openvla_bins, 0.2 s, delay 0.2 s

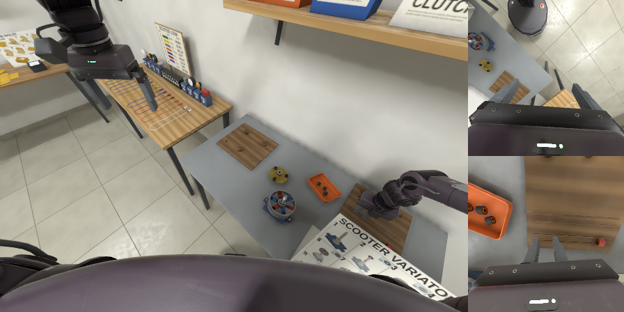R 545 247 670, 1 60 80, 80 47 -37, 26. L -258 -127 384, 0 61 79, -100 -4 3, 110. Base. Camera 758, 0 -61 -79

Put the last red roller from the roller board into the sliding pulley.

151 155 109 128 133 136 61 128 128 128 128 128 128 255 128 128 128
